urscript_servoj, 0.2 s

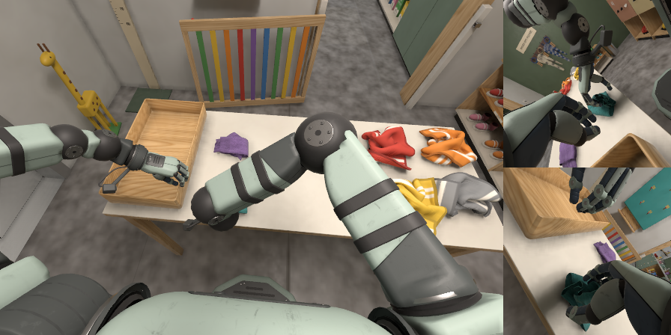R joints 97 -21 61 100 71 34 22, 374 116 55, 0 0 -100, 98 20 0, 48, tips 13 9 104, 17 69 105, 3 70 105, -11 70 102. L joints 129 64 22 112 16 -35 -124, 399 238 126, 3 -18 -98, -7 98 -18, 6, tips 13 -30 104, 18 -48 105, 3 -49 106, -11 -49 102. Torso joints 747. Base. Head 5 58. Camera 123 9 686, 52 5 -85, 9 -100 0
servoj([1.6963, -0.3648, 1.0688, 1.7485, 1.2353, 0.5860, 0.3839]) # right
rq_move(103) # right
set_thumb([0.013, 0.009, 0.104]) # right
set_index([0.017, 0.069, 0.105]) # right
set_middle([0.003, 0.070, 0.105]) # right
set_ring([-0.011, 0.070, 0.102]) # right
servoj([2.2482, 1.1176, 0.3861, 1.9463, 0.2828, -0.6096, -2.1556]) # left
rq_move(238) # left
set_thumb([0.013, -0.030, 0.104]) # left
set_index([0.018, -0.048, 0.105]) # left
set_middle([0.003, -0.049, 0.106]) # left
set_ring([-0.011, -0.049, 0.102]) # left
set_torso([0.747])
set_base([0.000, 0.000, 0.0000])
set_head([0.0887, 1.0137])

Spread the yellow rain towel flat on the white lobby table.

servoj([1.7491, -0.2884, 1.0866, 1.8418, 1.1898, 0.5923, 0.3074]) # right
set_thumb([0.012, 0.009, 0.104]) # right
set_index([0.017, 0.070, 0.105]) # right
set_middle([0.004, 0.070, 0.105]) # right
set_ring([-0.010, 0.071, 0.102]) # right
servoj([2.2475, 1.1163, 0.3872, 1.9469, 0.2825, -0.6082, -2.1539]) # left
rq_move(237) # left
set_index([0.018, -0.049, 0.105]) # left
set_middle([0.003, -0.049, 0.105]) # left
set_base([0.000, 0.000, 0.0002])
